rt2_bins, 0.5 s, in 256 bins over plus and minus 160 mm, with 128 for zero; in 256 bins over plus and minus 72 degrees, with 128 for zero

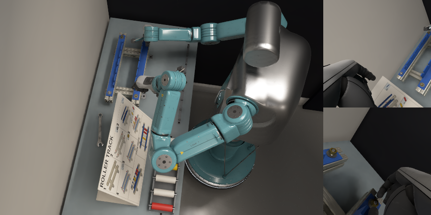R 599 -177 863, 0 0 -100, 43 -90 0, 12, tips 17 27 107, 17 66 108, 6 43 74. L 419 236 1142, 0 0 -100, -100 0 0, 72, tips 15 12 123, 16 -105 124, 6 -44 78. Base. Camera 167 811 2365, 13 -40 -91, -92 -39 4

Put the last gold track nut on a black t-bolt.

0 129 128 156 128 128 128 223 128 128 128 128 128 128 128 128 128 134 94 97 128 128 127 126 128 115 128 128 143 125 128 127 127 128 128 128
